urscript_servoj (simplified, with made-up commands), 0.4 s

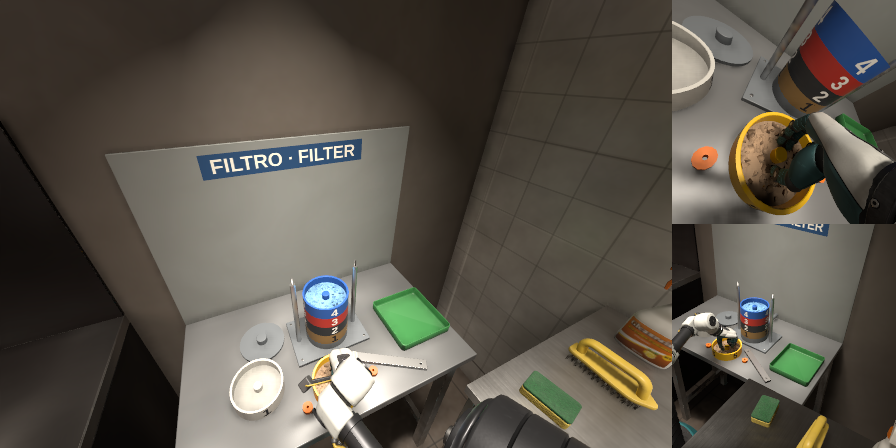R joints -15 6 107 -16 -61 37, 358 -309 37, 0 0 -100, 86 -50 0, 33, tips 15 23 124, 24 71 126, 6 70 125, -10 40 60, -22 41 53. Torso joints 444. Base. Camera 60 -60 790, 66 -54 -52, -63 -78 0
servoj([-0.2542, 0.1056, 1.8610, -0.2713, -1.0686, 0.6457])
rq_move(168)
set_thumb([0.015, 0.023, 0.124])
set_index([0.024, 0.071, 0.126])
set_middle([0.006, 0.070, 0.125])
set_ring([-0.010, 0.040, 0.060])
set_little([-0.022, 0.041, 0.053])
set_torso([0.444])
set_base([0.000, 0.000, 0.0000])

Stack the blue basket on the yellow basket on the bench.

servoj([-0.2564, 0.1215, 1.9399, -0.2499, -1.1344, 0.6229])
rq_move(159)
set_thumb([0.015, 0.021, 0.124])
set_index([0.024, 0.072, 0.126])
set_middle([0.007, 0.072, 0.126])
set_ring([-0.010, 0.040, 0.063])
set_little([-0.022, 0.039, 0.059])
set_base([0.000, 0.000, -0.0004])
